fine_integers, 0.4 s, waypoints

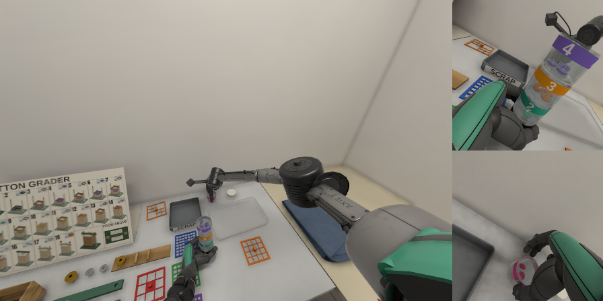R 658 -193 38, 0 -1 -100, 98 -19 0, 59, tips 15 10 124, 24 83 125, 7 84 125, -10 41 66, -22 39 59. L 416 -115 45, 30 -86 -40, -94 -33 0, 25, tips 15 -24 123, 24 -62 124, 7 -66 124, -11 -44 56, -22 -42 51. Base. Camera 105 -36 616, 80 -35 -48, -39 -92 2
65790,-19317,3761,24235,19928,-81,5853,1475,988,12403,2414,8312,12542,674,8372,12522,-957,4072,6581,-2156,3890,5935,41626,-11510,4515,17974,-12720,11757,2469,1533,-2422,12315,2371,-6163,12386,668,-6618,12416,-1057,-4385,5557,-2212,-4212,5090,0,0,0

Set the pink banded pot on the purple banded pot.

65828,-19264,3719,24233,19927,-72,4533,1484,1751,12406,2413,7575,12544,672,7638,12526,-957,4070,6589,-2139,3891,5942,41633,-11484,4414,17966,-12642,11736,983,1532,-5394,11306,2232,-5353,12095,550,-4917,11595,-1022,-4258,5563,-2138,-4136,5184,1,-3,0
